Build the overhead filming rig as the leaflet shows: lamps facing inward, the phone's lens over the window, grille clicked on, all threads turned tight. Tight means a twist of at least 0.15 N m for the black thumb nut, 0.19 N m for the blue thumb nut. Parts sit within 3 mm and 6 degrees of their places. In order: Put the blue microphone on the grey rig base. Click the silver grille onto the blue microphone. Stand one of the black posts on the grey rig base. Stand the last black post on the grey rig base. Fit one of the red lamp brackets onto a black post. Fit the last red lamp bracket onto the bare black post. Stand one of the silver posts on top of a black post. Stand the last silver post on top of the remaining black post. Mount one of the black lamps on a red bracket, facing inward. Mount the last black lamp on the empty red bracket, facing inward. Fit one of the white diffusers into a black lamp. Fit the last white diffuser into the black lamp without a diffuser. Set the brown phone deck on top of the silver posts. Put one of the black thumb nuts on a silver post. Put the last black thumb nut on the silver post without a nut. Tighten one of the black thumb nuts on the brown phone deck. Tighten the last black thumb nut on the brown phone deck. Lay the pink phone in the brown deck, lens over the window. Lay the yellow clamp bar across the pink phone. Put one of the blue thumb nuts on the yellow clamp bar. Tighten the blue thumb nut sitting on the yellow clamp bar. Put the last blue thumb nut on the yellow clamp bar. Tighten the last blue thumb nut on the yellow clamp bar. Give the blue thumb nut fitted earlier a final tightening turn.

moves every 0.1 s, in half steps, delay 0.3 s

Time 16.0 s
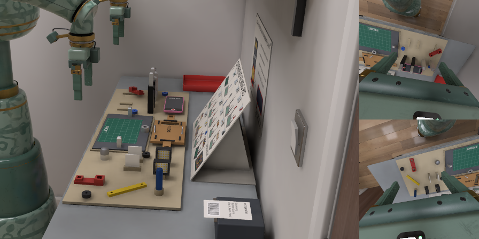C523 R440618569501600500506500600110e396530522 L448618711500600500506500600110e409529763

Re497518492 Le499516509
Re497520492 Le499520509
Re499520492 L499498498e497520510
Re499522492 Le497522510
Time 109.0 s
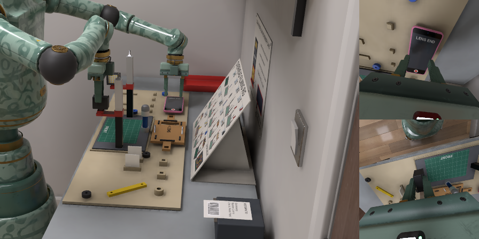C523 R444640612499600501505499600019e430591541 L502672710499598480600500496048e435602743

R498508500
R498508500
hold
R500500500500500500520
R500500500
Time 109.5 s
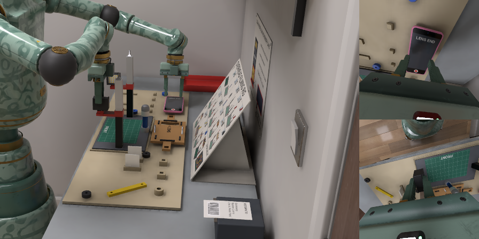C523 R444641612499600501505499600019e430592541 L502672710499598480600500496048e435602743

hold
hold
R498498500
R498492500
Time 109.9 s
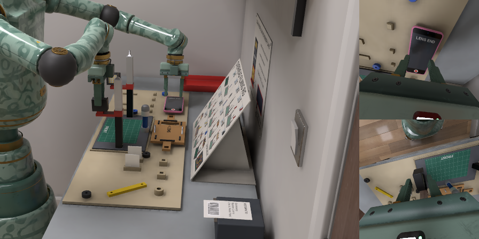C523 R444642612499600501505499600039e430592541 L502672710499598480600500496048e435602743

R500482500e502494500
R500472500
R498464496500500500486
R495454474
R493452450
